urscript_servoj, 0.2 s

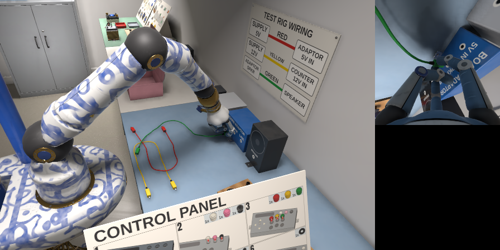R joints 5 45 29 96 -64 29 66, 650 140 49, 46 0 -89, 89 0 46, 15, tips 0 24 114, 11 0 142, -12 0 143. Torso joints 534. Base. Camera 231 -552 669, 27 75 -60, 95 -31 4
servoj([0.0828, 0.7815, 0.5137, 1.6803, -1.1147, 0.5024, 1.1542])
rq_move(228)
set_thumb([0.000, 0.024, 0.114])
set_index([0.011, 0.000, 0.142])
set_middle([-0.012, 0.000, 0.143])
set_torso([0.534])
set_base([0.000, 0.000, 0.0000])

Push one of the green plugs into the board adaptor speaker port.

servoj([0.0800, 0.7844, 0.5042, 1.6789, -1.1267, 0.4895, 1.1645])
rq_move(221)
set_index([-0.015, -0.002, 0.127])
set_middle([0.014, -0.001, 0.127])
set_base([0.000, 0.000, 0.0001])
